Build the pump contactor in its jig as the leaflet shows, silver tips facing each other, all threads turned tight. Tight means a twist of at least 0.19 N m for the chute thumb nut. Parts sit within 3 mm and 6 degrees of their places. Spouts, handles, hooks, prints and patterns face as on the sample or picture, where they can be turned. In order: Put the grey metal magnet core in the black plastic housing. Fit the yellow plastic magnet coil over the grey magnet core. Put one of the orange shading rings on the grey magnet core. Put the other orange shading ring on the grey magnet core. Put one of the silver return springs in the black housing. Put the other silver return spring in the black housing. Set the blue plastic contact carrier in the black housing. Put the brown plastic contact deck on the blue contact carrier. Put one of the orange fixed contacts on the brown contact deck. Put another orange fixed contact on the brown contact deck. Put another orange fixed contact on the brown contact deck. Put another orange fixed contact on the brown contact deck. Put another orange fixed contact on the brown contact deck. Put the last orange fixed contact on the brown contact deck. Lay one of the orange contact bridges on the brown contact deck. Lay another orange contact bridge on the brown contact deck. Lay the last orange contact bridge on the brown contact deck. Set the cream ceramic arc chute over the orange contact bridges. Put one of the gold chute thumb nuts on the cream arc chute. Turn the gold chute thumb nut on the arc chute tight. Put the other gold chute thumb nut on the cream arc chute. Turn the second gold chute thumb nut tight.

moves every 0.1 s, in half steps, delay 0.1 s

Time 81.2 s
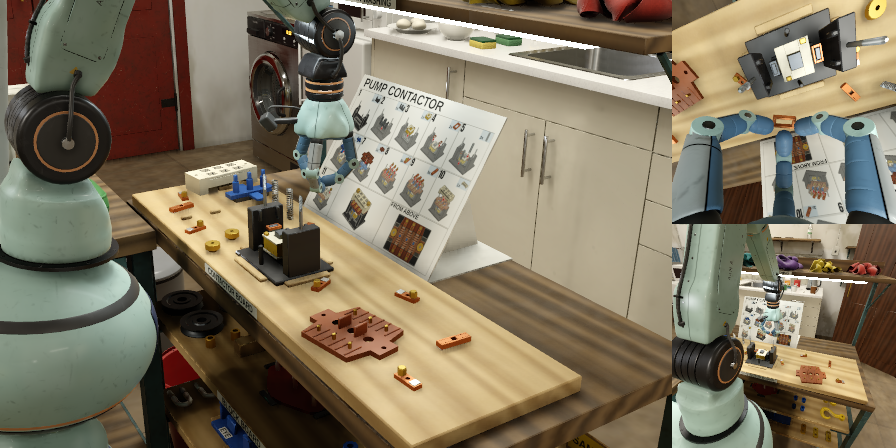C522 R493609555499600500520500598013t500479633i517511633m498501629e440487524

R480492501503412499500
R481492500503412499500
R481492500503412499500
R481492500503412499500
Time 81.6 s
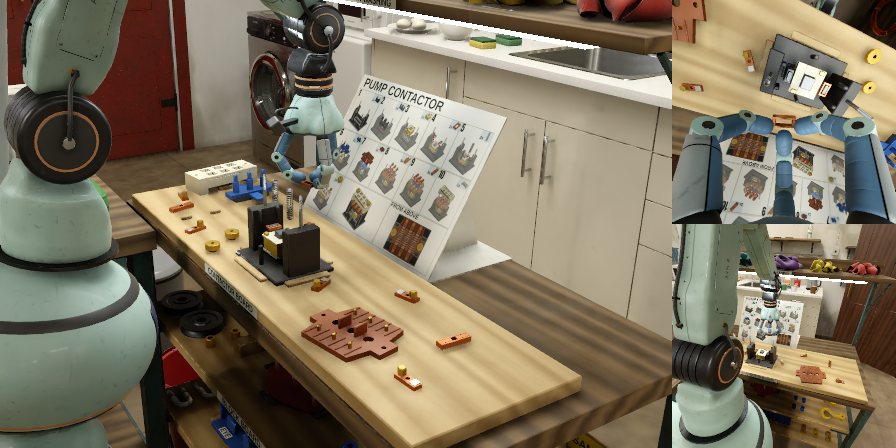C522 R489607555498600501455498589014t500479633i517511633m498501630e437485522

R481492500503412499500
R482492502503412499500
R480494501504412498500
R481502500504414498500
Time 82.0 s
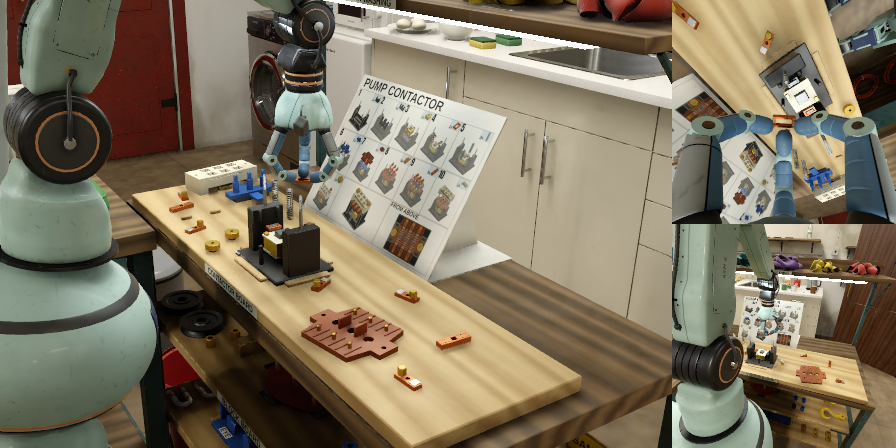C522 R485606555498600503409497542014t500479633i517511633m498501630e433484521

R484514499502424497500
R488536500501444498500
R493552500500466500500
R497546501500484500500
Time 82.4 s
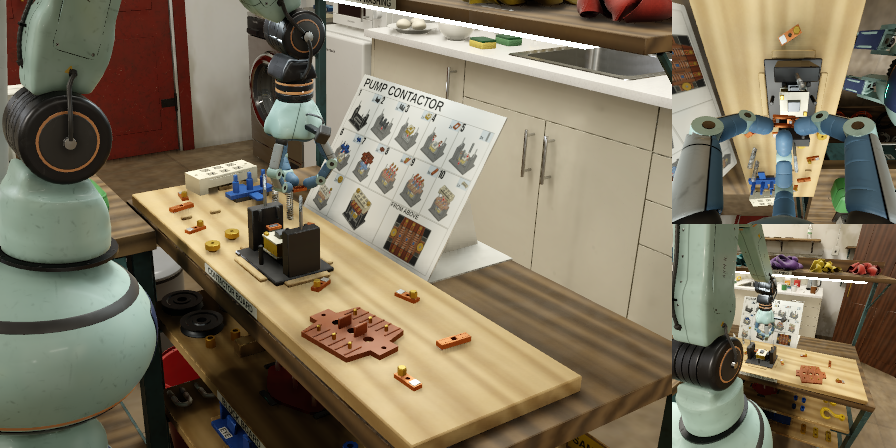C522 R482611555498600503400498494014t500479633i517511633m498501630e433484521

R498530499
R498514499
R500504500
hold
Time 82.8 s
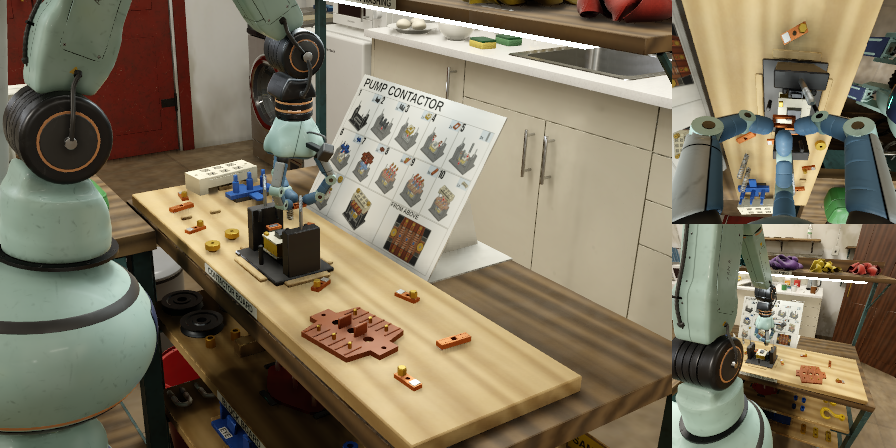C522 R481617555498600503401498490014t500479633i517511633m498501630e438486524

hold
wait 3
R500506500
R500514500502498501500
R500526500
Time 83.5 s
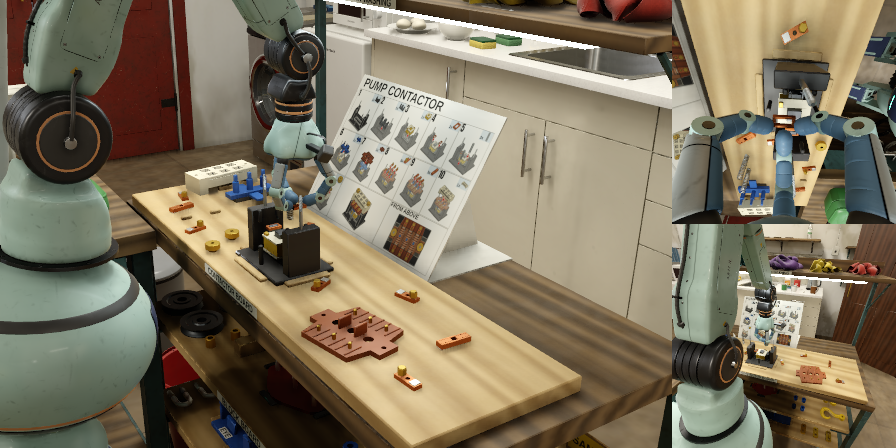C522 R481618555497600503401498490014t500479633i517511633m498501630e438486524

R501534498
R500530500
R500520500
hold
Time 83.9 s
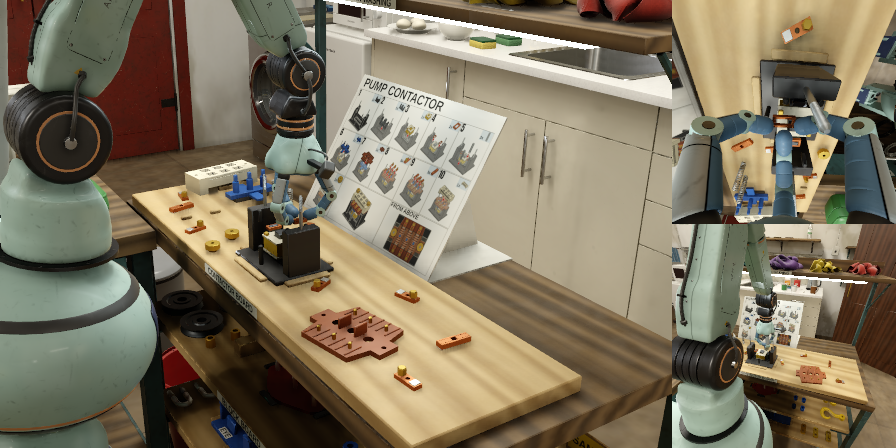C522 R481624555497600504401497489014t500479633i517511633m498501630e443488527

hold
hold
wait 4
R496502495
R493504488498502499500
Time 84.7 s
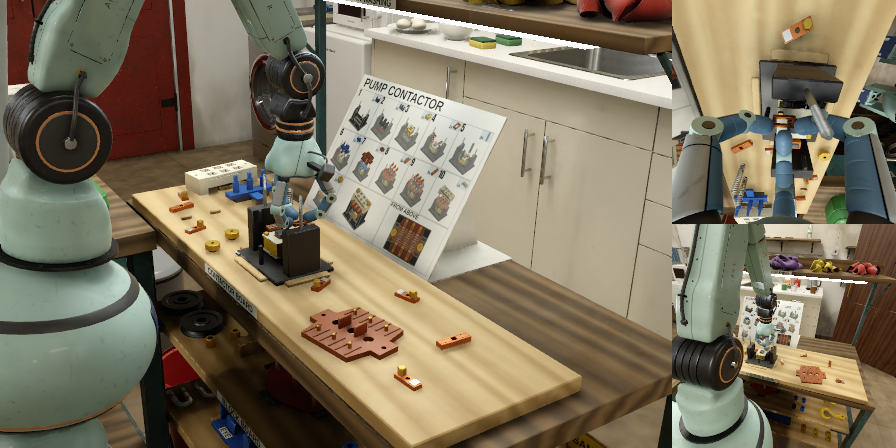C522 R481624555497600504401498489014t500479633i517511633m498501630e444489527

R491504485497502498500
R491504485497502498500
R493508486
R495512490498502499500
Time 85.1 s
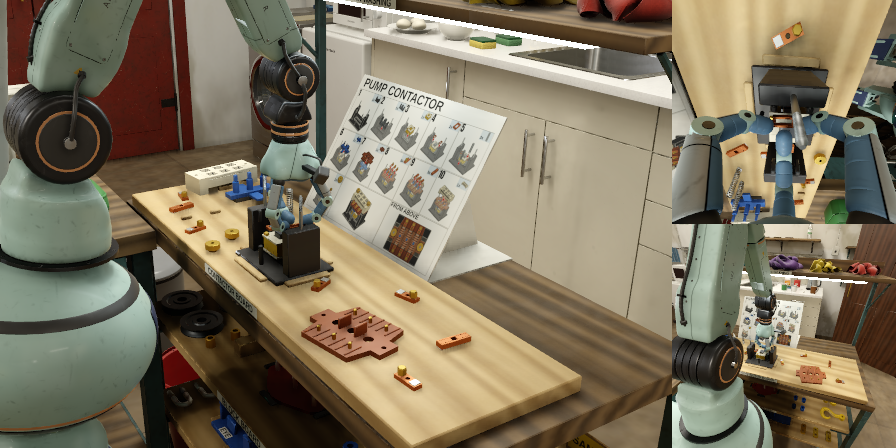C522 R480625552498600502400499490014t500479633i517511633m498501630e443488527

R498512496
R498512499
hold
hold
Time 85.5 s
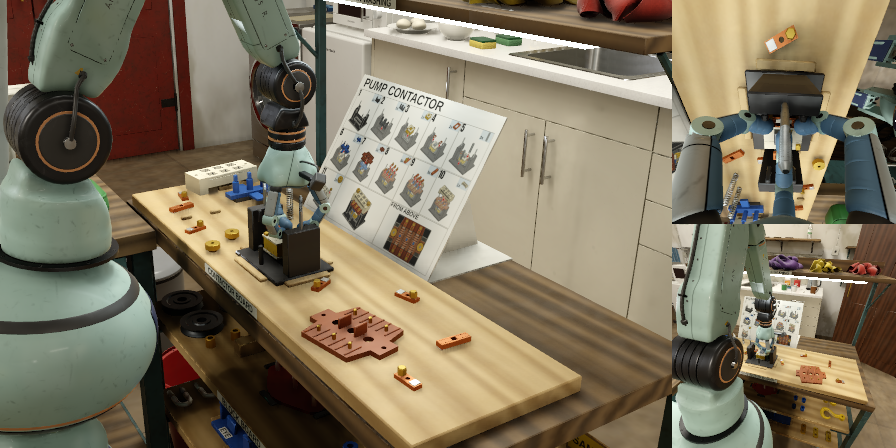C522 R479628550499600501400499491014t500479633i517511633m498501630e444489527

R500500500
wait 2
R502502501
R502502501498498499500
R500504500
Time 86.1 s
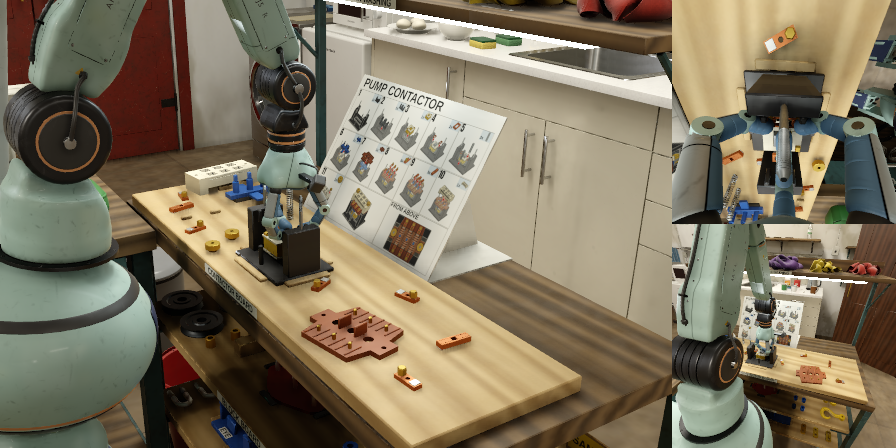C522 R479628550499600501400499491014t500479633i517511633m498501630e445489528

R500504500500500500500
R500504500
hold
R500502500
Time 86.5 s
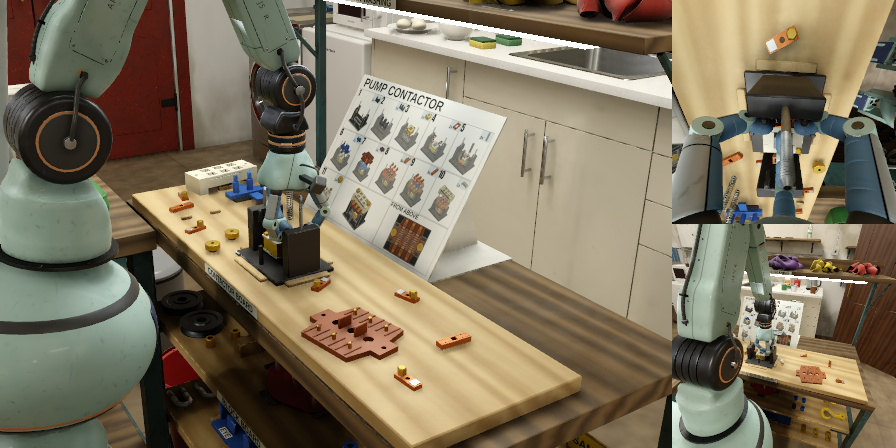C522 R479629551499600501400499490014t500479633i517511633m498501630e445490528

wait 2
Rt500502499i498497499
Rt500500501i499500500
Rt500498500i502501500m498501500
Rt500495500i504502500m496502500
Rt500491501i508504500m487508501
Rt500497499i505502499m483510502
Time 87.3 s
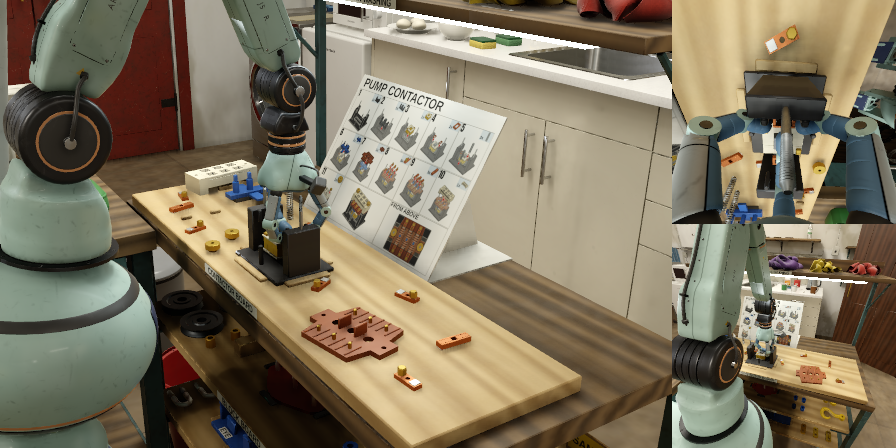C522 R479629551499600501400499490019t500475633i520512633m496503630e445490528

Rt500501499i501500499
Rm491505502
Rt500502500i498498500
Rt500501500
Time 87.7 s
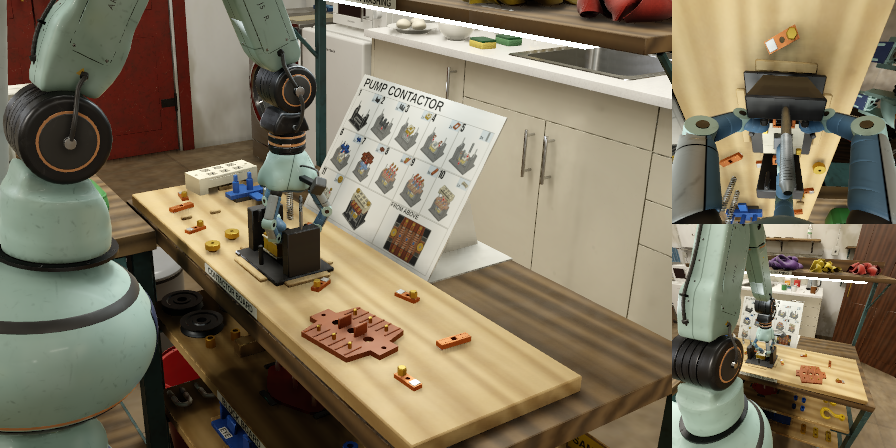C522 R479629551499600501400499490034t500474632i522513633m480512632e445490528

Rt500501500
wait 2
R500488500m499501501
R500476500498500499500
R499472497490504493500m499500500
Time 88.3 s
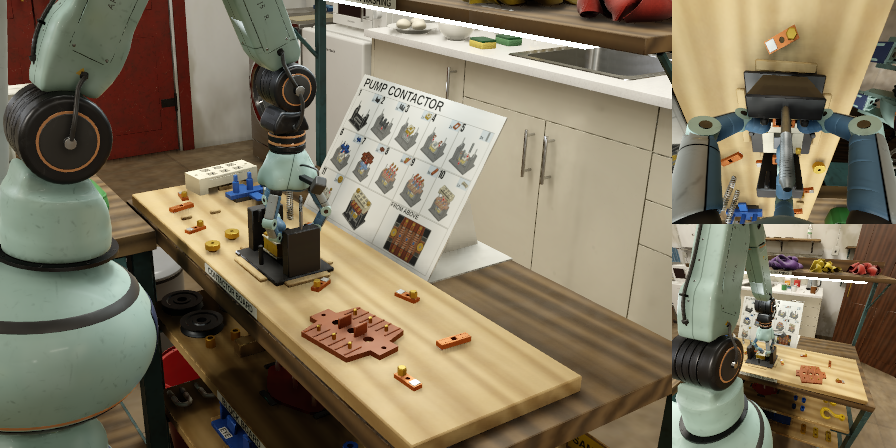C522 R479628550499600501400499490033t500475633i521512633m479512633e445489528

R500474496479506489500
R503482499478506486500
R504492500483506489500
R503498499492504495500
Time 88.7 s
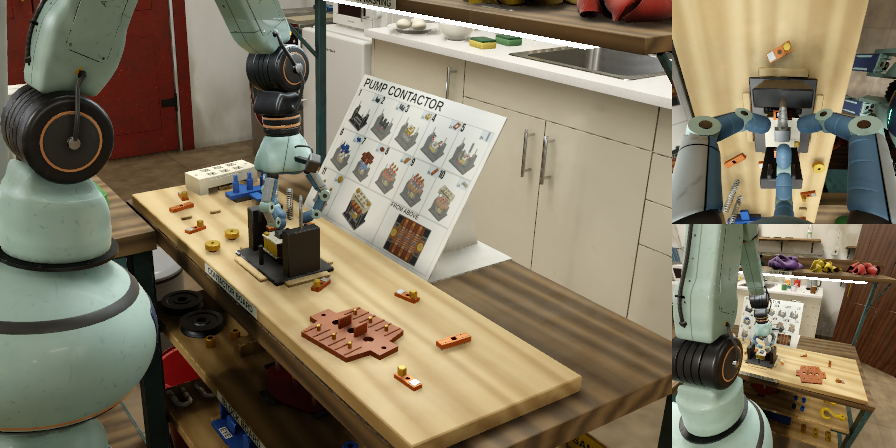C522 R480623549506599489400506494033t500475633i521512633m478512633e440487528

hold
hold
hold
Rt500511504i493496502
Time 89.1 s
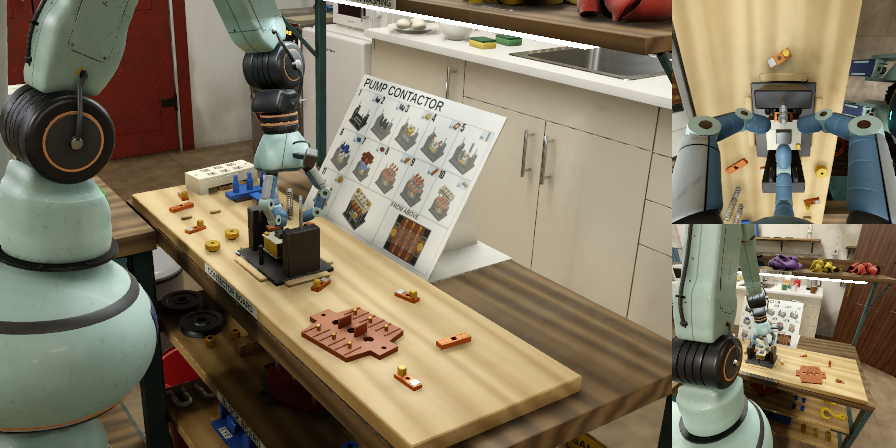C522 R480622549509599485400508495033t500475633i521512633m478512633e439487528

Rt500509506
Rt500510504i493496502
Rt500513500i493496502
Rt500512498i493496501
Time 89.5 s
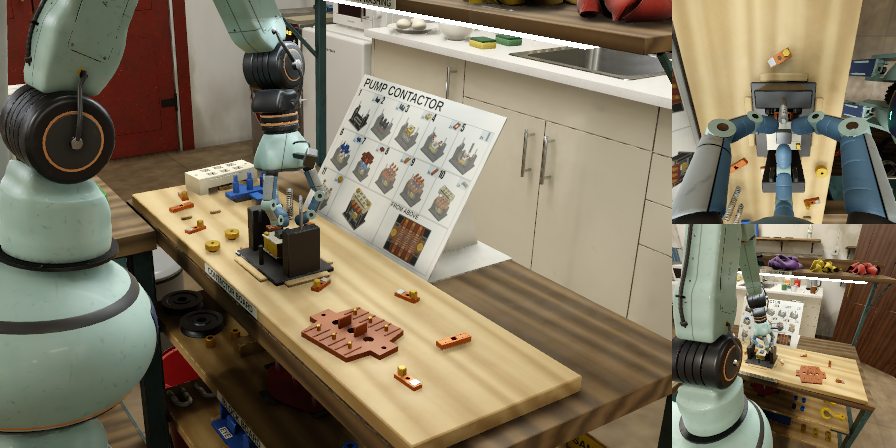C522 R480622549509599485400508495021t500486638i515508635m478512633e439487528

Rt500509499i493496501
Rt500503501i493496501
Ri493496501
Rt500500501i494496501
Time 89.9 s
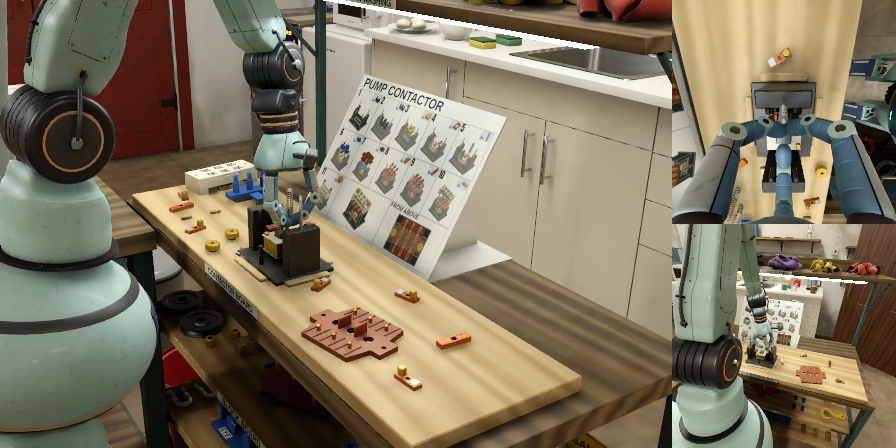C522 R480622549509599485400508495010t500495638i508505638m478512633e439487528

Rt500501501i497498502
Rt500501500i499499502
Rt500501500i500500503
Ri501501503
Ri501501503
Ri502501503
Ri501500502
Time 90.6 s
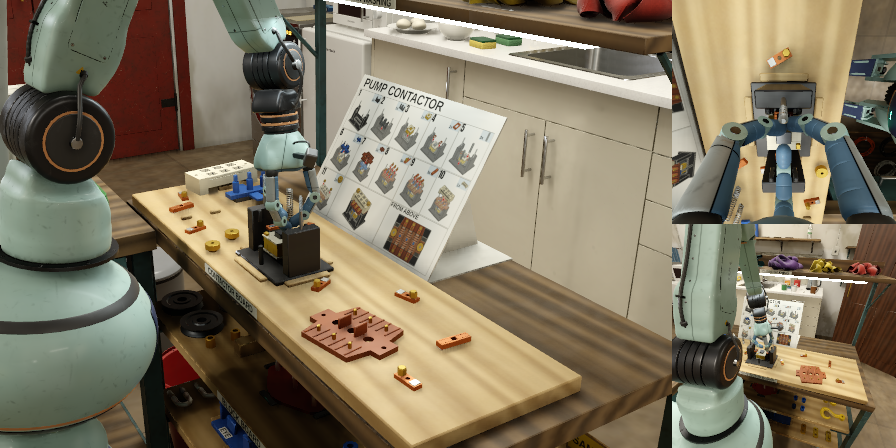C522 R480622549509599485400508495011t500495640i509506645m478512633e439487528

Rt500499502
Rt500497504
Rt500496505
Rt500495504
Rt500496503
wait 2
R500508500498500499500
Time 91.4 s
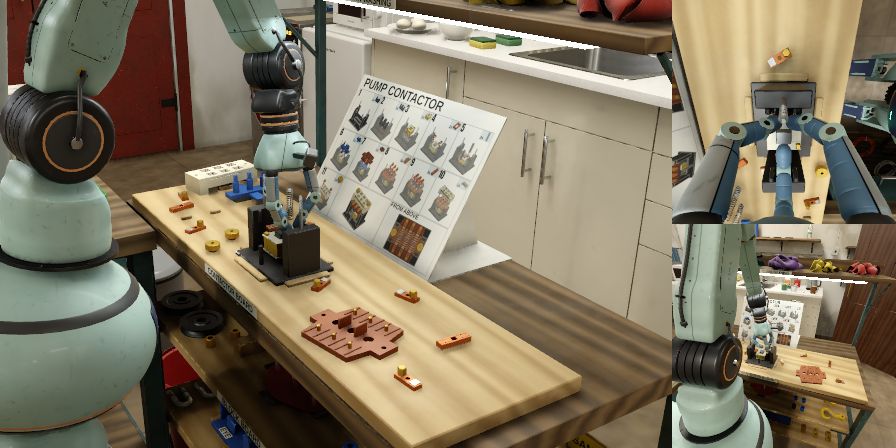C522 R480622549509599485400508495016t500488646i510506647m478512633e439487528

R501514498
R500514500
R500512500
R500512500i502500500
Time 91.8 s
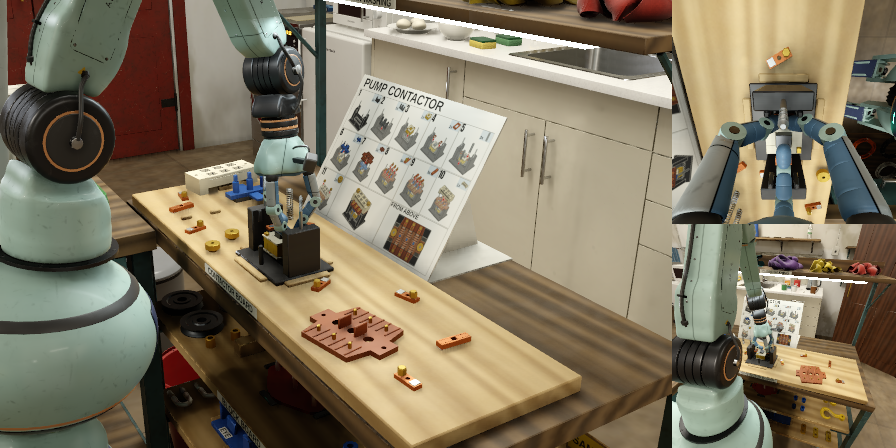C522 R480625549509598485400508495016t500488646i509506646m478512633e441488530

R501516498
R501518498i503500501
R501520498t500499502i505501503
R501522498t500497503i507501504
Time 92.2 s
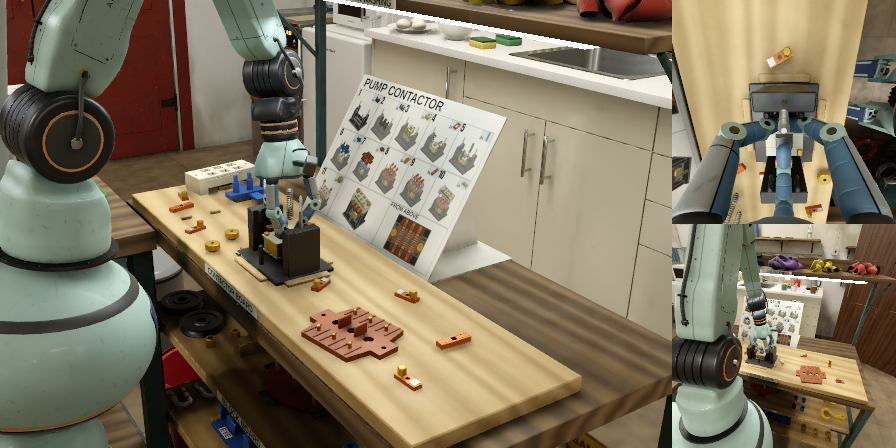C522 R480626549510598485401509495014t500490646i508506645m478512633e442489531

R499526497t500496504i507500504
R499532497t500493504i507498504
R499534497
R499536497
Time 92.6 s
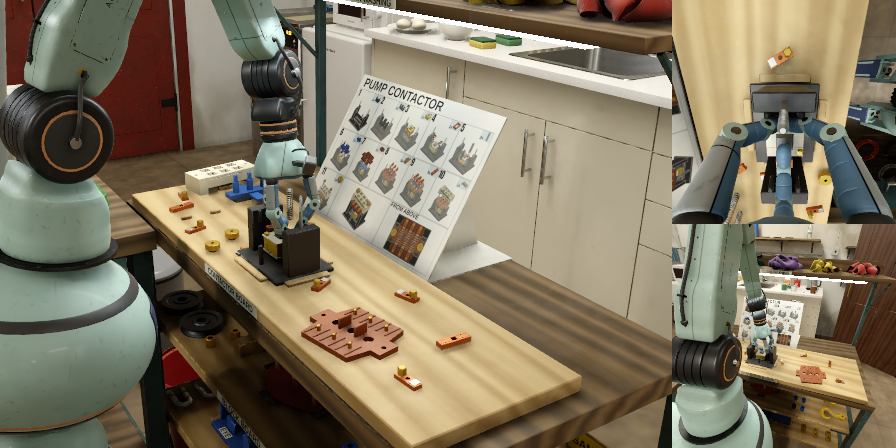C522 R480626549511598485401510495014t500490646i508506645m478512633e442489531

Ri504501503
Rt500495503i506502504
hold
Ri507502504
R500536500
R499536502i507501504
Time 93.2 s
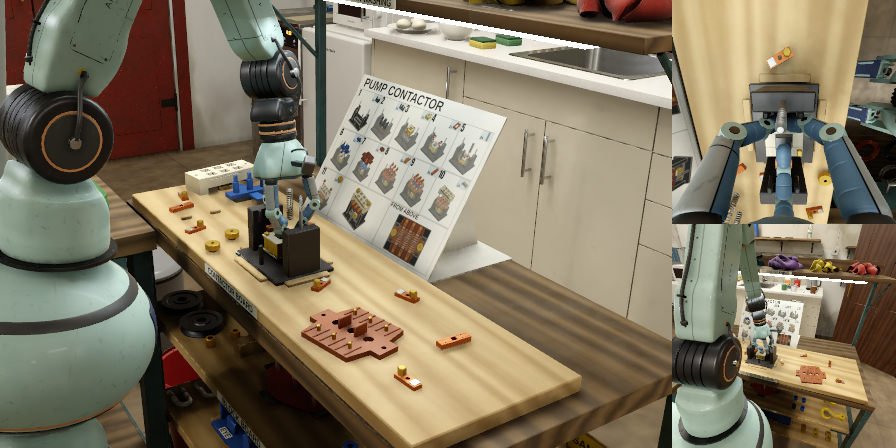C522 R480626549511598485401510495014t500489646i508505645m478512633e442489531

R500534500
R502534497t500497502i506501504
R504534493i504501504
R504534493i503501504
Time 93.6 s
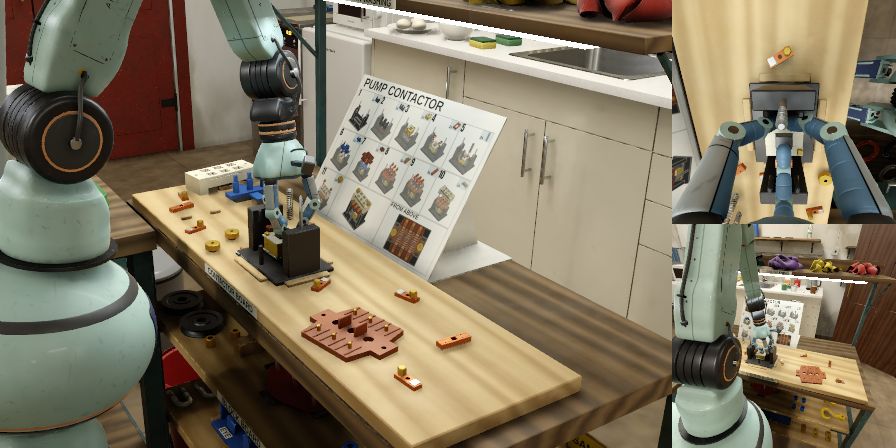C522 R480626550511598484401510495017t500487647i510505645m478512633e442489531

R504534493t500498502i502501503
Ri501500503
Rt500497502i500500503
Ri499499502
R503532492i498498502
R502524494i497497501
R502512497i496497501
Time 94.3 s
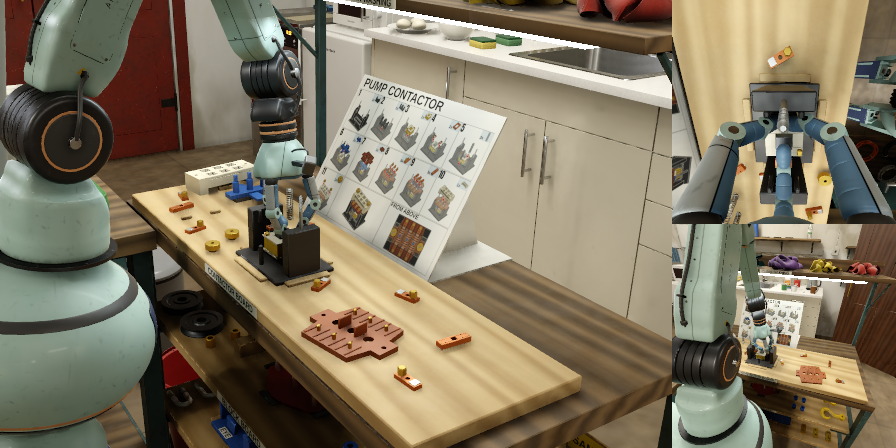C522 R480626549511598484401510495016t500487647i509505645m478512633e442489531

R501494498t500497502i498498502
R503474499i501500503
R503466499t500498501i505501502
R498470499t500498501i505502501
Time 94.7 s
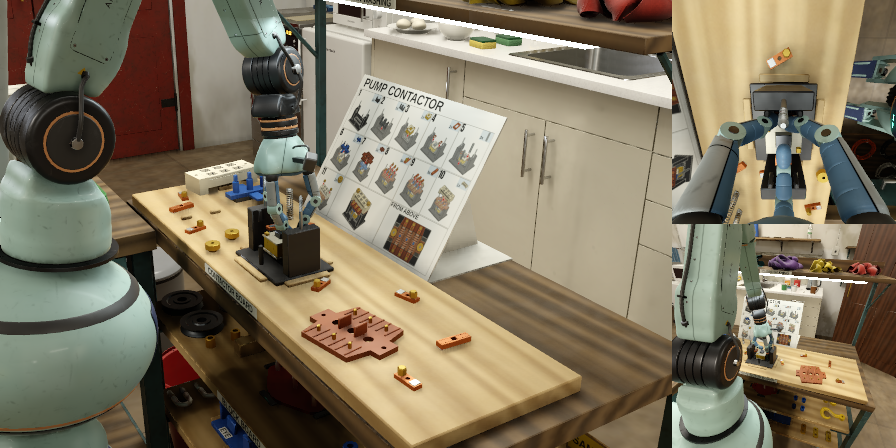C522 R480623549509598485401509495016t500484649i507504647m478512633e440488529

R498484499i502502499
hold
hold
hold
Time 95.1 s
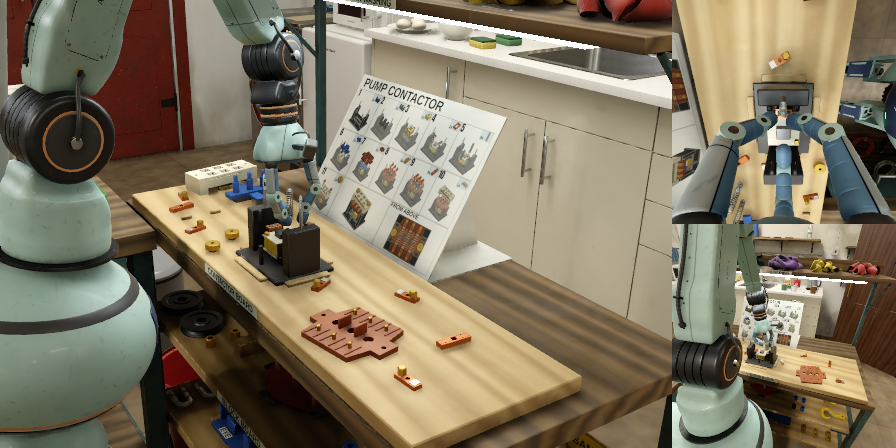C522 R480619549509598485400509495020t500482650i510506647m478512633e437486527

hold
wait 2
R500492500
R498484499
R490478493
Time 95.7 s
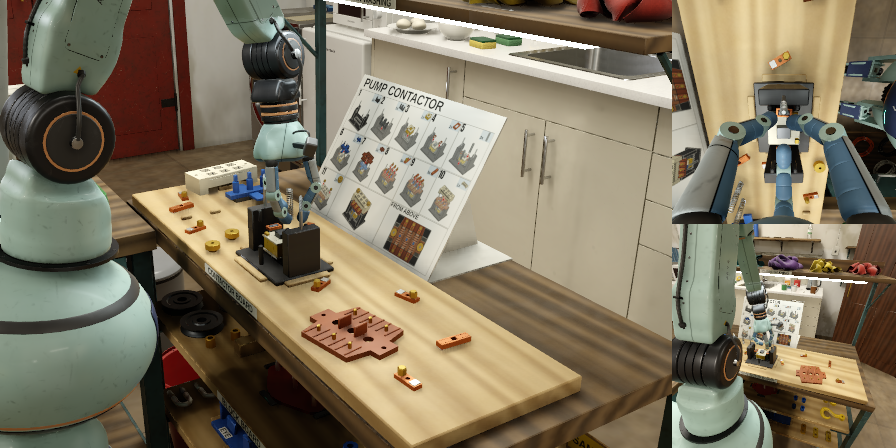C522 R480618549509598485400508495020t500482650i510506647m478512633e437486526

R482476488
R482484488
R483492489
hold
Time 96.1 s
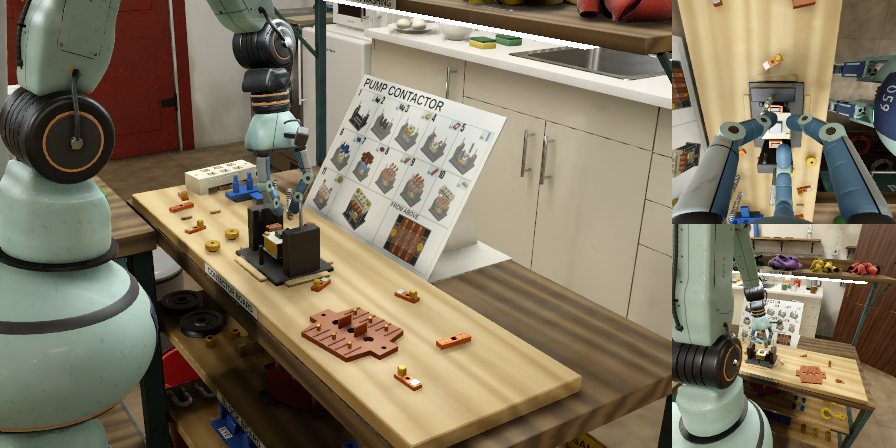C522 R477614547509598485401509495020t500482650i510506647m478512633e432483522

hold
hold
Rt500496501i503502501m498501502
Rt500481504i518510505m488507510
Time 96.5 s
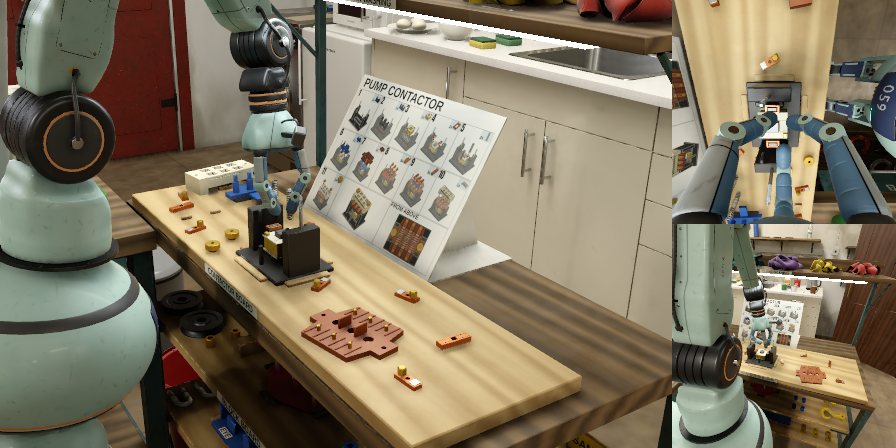C522 R476614546509598485400508495020t500482650i510506647m478512633e431483522

Rt500461503i539523506m470518516
Rt500449498i552530500m460524512
Rt500456494i545526495m464521504
Rt500473493m477513498
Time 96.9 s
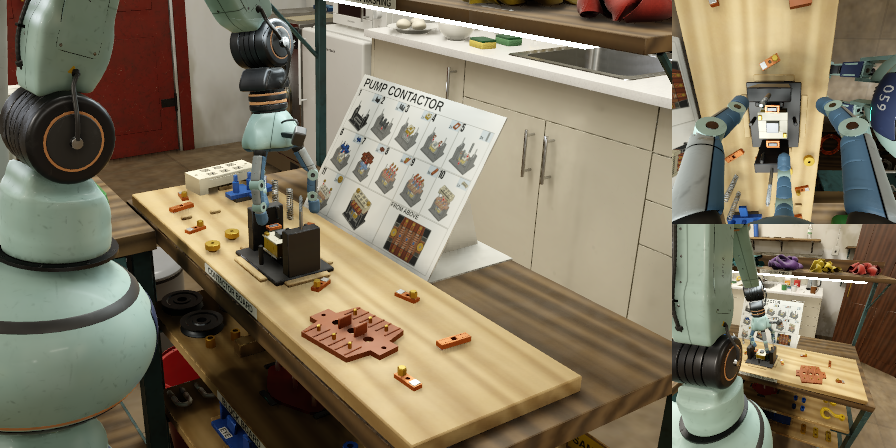C522 R476614546509598485400508495109t500437652i552530653m445532649e431483522

Rt500487496
Rt500495498i504502498
hold
hold
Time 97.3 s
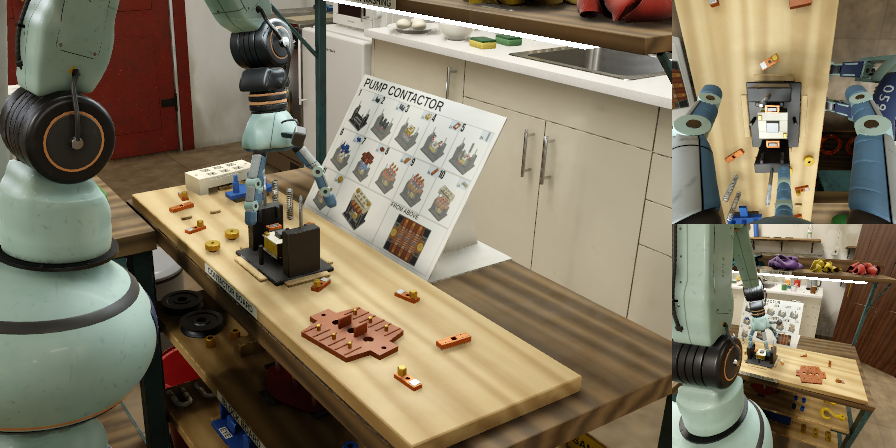C522 R476614546509598485400508495142t500418647i571541647m429541647e431483522

R498490499501498498500t500513500i490494500m510494500
R498478499503498495500
R498464499505500492500t500511499i491495499m509495499
R499452502507500490500t500507499i492496499m509495499
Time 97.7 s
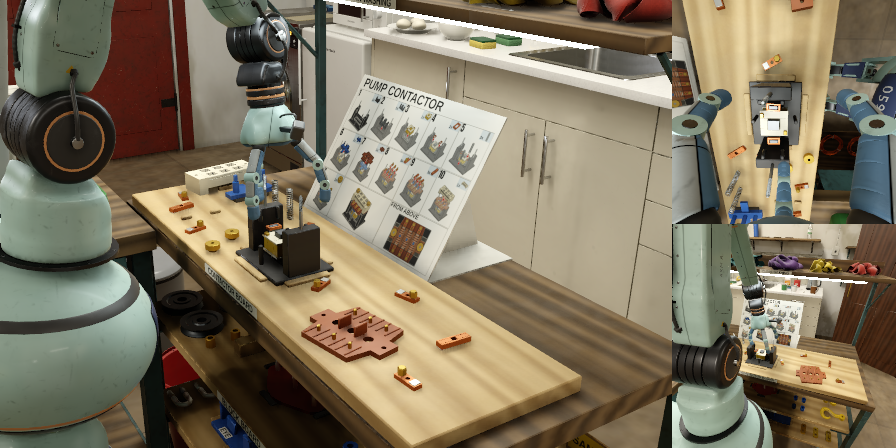C522 R476610546512598487401511494126t500430647i561535648m438535647e428482520

R498448506507500490500t500506500i492495499m510495500
R499450513508500491500t500505500i491494500m510494500
R500456526508500491500t500505500i490494500m511494500
R499464538509502494500t500507500i489494500m510494500
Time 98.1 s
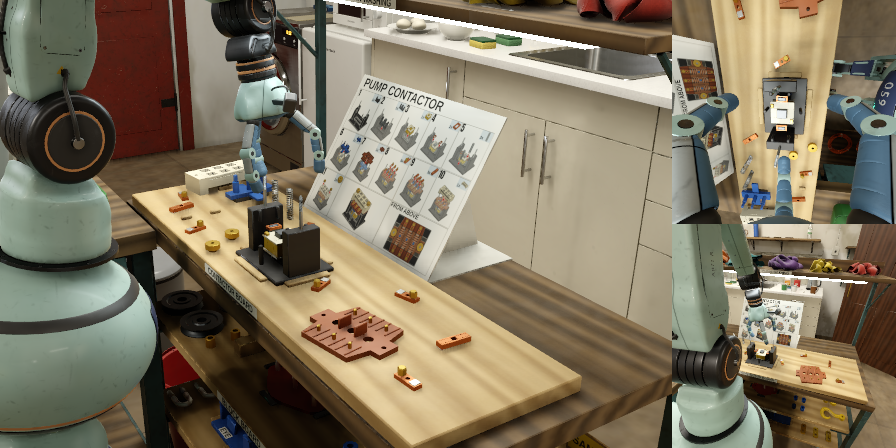C522 R476599549519598492402519495105t500437647i552530647m449529647e418479512

R500478545509504497500t500508500i490494500m510494500
R501488550508506498500t500508500i490494500m510494500
R501496553507506500500t500508500i490494500m510494500
R500502555506504502500t500508500i489494500m510494500
